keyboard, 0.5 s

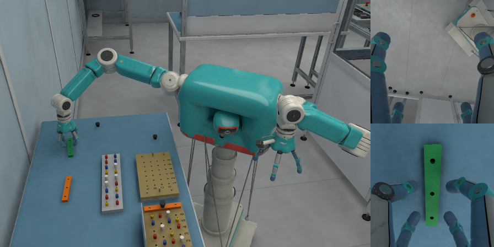R -517 1004 1298, 0 100 1, 89 1 -46, 52, tips 0 -33 123, 32 0 123, 0 32 123, -32 0 123. L 333 742 869, 0 100 0, -92 0 39, 126, tips 0 73 123, 73 0 123, 0 -73 123, -73 0 123. Base. Camera 1045, 2 56 83, 100 -4 0

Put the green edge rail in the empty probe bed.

R> f22
